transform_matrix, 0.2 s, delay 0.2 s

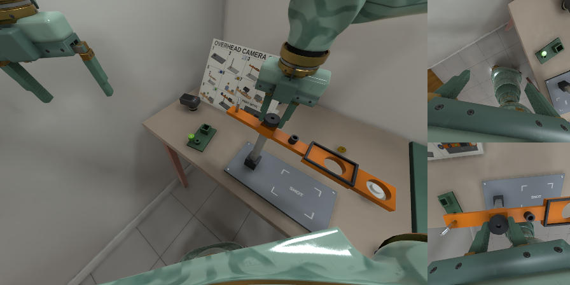R 383 -199 235, 2 1 -100, -66 -75 -2, 36. L 472 218 300, 0 0 -100, 0 -100 0, 110. Base. Camera 159 -14 471, 60 -11 -79, -19 -98 0
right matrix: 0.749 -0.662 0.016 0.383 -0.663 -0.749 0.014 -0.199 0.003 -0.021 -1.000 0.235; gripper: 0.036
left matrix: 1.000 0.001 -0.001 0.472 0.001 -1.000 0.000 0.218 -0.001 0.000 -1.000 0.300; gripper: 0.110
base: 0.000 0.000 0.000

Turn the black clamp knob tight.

right matrix: -0.016 -1.000 0.014 0.384 -1.000 0.016 0.015 -0.199 -0.015 -0.014 -1.000 0.234; gripper: 0.000
